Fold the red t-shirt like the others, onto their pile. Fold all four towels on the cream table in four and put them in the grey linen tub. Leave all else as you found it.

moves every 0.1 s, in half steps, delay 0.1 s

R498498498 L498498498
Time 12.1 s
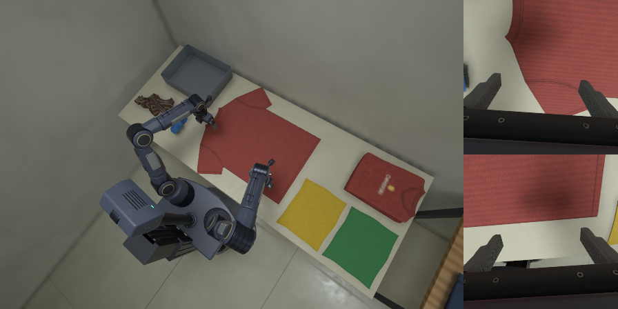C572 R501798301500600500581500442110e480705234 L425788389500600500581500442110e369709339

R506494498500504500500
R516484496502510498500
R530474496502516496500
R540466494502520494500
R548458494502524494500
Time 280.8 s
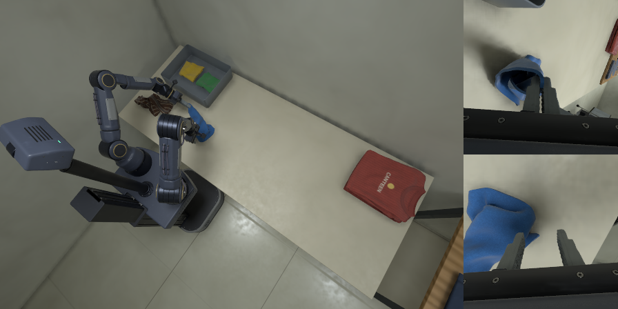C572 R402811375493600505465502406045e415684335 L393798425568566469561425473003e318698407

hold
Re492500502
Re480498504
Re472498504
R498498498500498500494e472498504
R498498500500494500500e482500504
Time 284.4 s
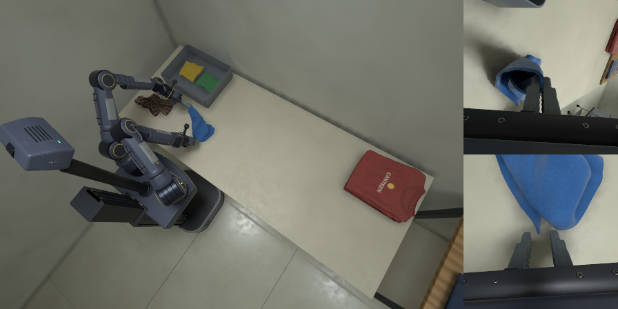C572 R392825380510591540596501473025e356700341 L393798425568566469561425473003e318698407

R496522496512482496500e444568496
R496518494510486496500e464552498
R496512496508488498500e480534502
R500506496e494518504
Re500506502
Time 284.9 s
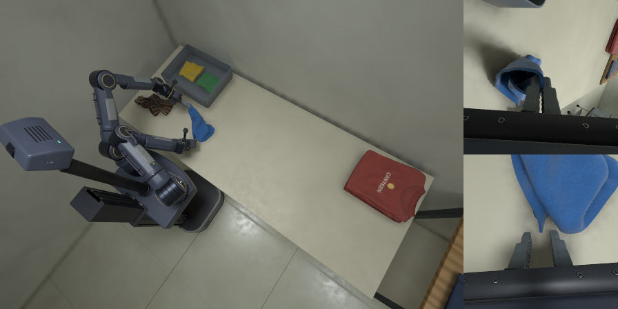C572 R391830379506587549599500487025e342716341 L393798425568566469561425473003e319698407

R500500498
hold
R500500500
R500506504
R500512510502500498500
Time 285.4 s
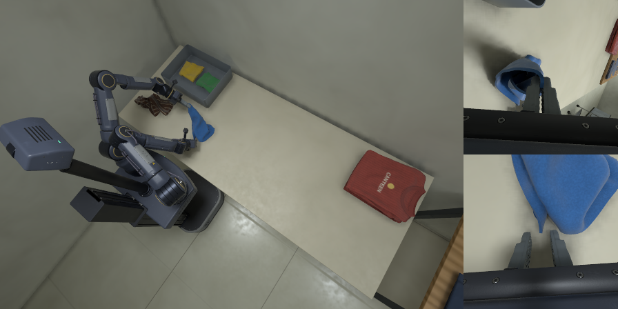C572 R391831380506587549599500487025e342716341 L393798425568566469561425473003e318698407

R502512516
R502510520
R502508524
R500506524
R500502522
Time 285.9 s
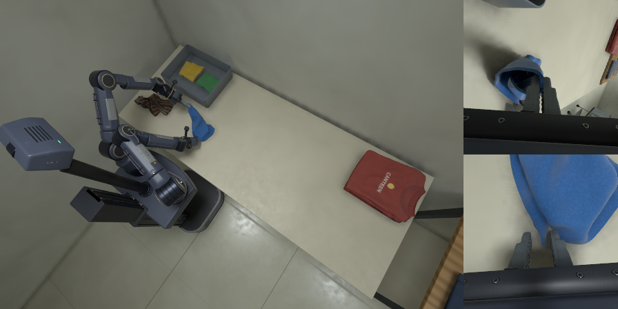C572 R391834385507586550599500487025e343719343 L393798425568566469561425473003e318698407

R502500516
R500500510
hold
R500498498
hold
hold
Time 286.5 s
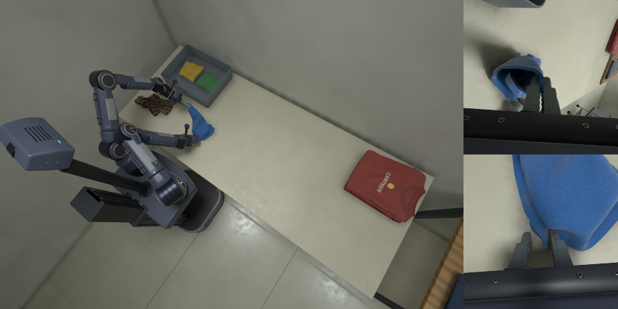C572 R391834389507586550599500487025e346719345 L393798425568566469561425473003e318698407

R500498498500500500495
hold
hold
hold
R502500498500500500495
hold
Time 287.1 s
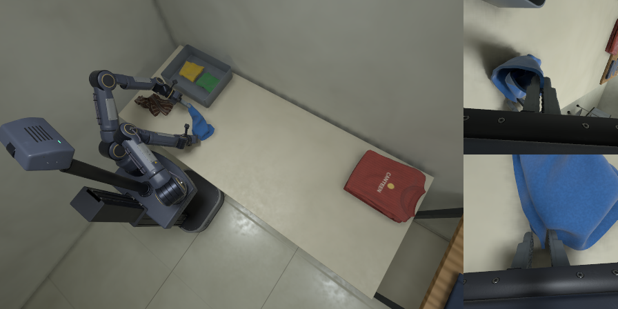C572 R391834389507587550599500487016e346718345 L393798425568566469561425473003e318698407

R500498498500500500495
R500498498
R500498496500500500497
hold
R500500498502500500497
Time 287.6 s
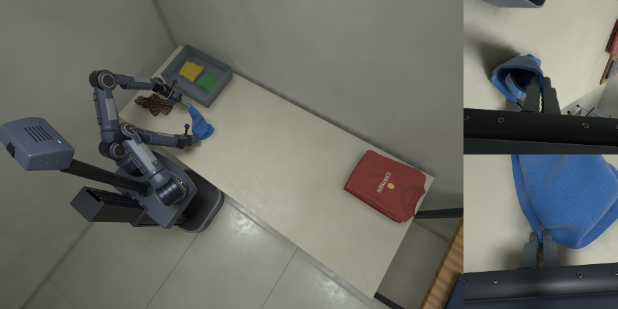C572 R391834388507587549599499487005e346718345 L393798425568566469561425473003e318698407

hold
R500498498500500500500
hold
hold
R500500498500500500504
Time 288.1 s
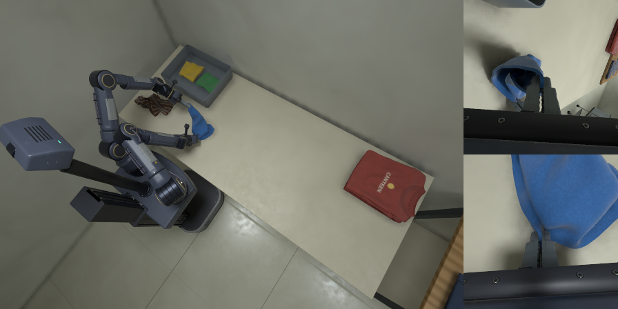C572 R391834389507587550599499487002e346718345 L393798425568566469561425473003e318698407

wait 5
R502492496500498500500 L502494498500498504500
R504486494 L502490496498496506500
R506482494498496500500 L504484494496494508500
R506480492498494500500 L504482496496494508500
R508476492498492500500e518474500 L504480496494492510500
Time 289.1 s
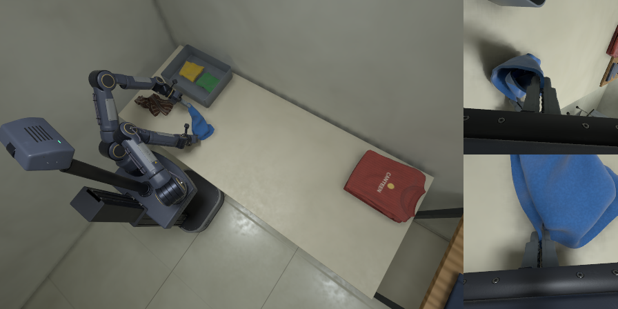C572 R392832388506587549599499489002e347716345 L393796424566568470564427476003e320696406

R510472492498492500500e522470500 L504478494494490510500
R512468490496490502500e528462500 L504474492492490512500
R512466488496490502500e532458498 L506472492492488514500
R514462488496488500500e538452494 L508468492490486516500
R516458488496488500500e544448492 L506466492490486516500
